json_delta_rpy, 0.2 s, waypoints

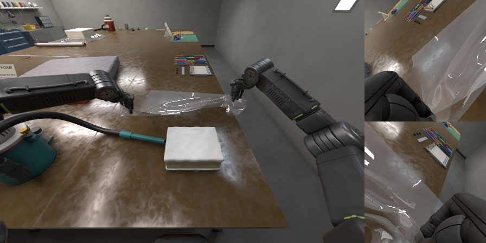R 672 -259 228, 1 0 -100, 100 -1 1, 0, tips 12 32 106, 16 43 106, 4 42 107, -11 39 102, -23 40 92. L 591 238 216, 1 1 -100, -100 1 -1, 0, tips 13 -31 106, 14 -41 105, 4 -40 106, -11 -38 102, -23 -40 92. Base. Head 0 43. Camera 138 0 568, 73 0 -68, 0 -100 0

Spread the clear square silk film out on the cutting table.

{"right": {"position": {"x": -35.1, "y": -6.0, "z": 9.0}, "rotation": {"roll": 0.3, "pitch": 0.5, "yaw": 0.1}, "thumb": {"thumb_x": 2.7, "thumb_y": 22.4, "thumb_z": -8.0}, "index": {"index_x": 0.5, "index_y": -12.0, "index_z": -4.1}, "middle": {"middle_x": 0.5, "middle_y": -8.6, "middle_z": -4.5}, "ring": {"ring_x": 0.1, "ring_y": 0.0, "ring_z": 0.3}, "little": {"little_x": 0.1, "little_y": 0.2, "little_z": 0.0}}, "left": {"position": {"x": -53.0, "y": -9.2, "z": 10.5}, "rotation": {"roll": -0.1, "pitch": 0.6, "yaw": -0.1}, "thumb": {"thumb_x": 1.9, "thumb_y": -21.4, "thumb_z": -8.6}, "index": {"index_x": 1.6, "index_y": 11.2, "index_z": -4.4}, "middle": {"middle_x": 0.4, "middle_y": 5.6, "middle_z": -3.5}, "little": {"little_x": -0.1, "little_y": -0.7, "little_z": 0.0}}, "base": {"forward": 0.1, "left": 0.1, "turn_left": 0.0}, "head": {"pan": 0.2, "tilt": 0.0}}
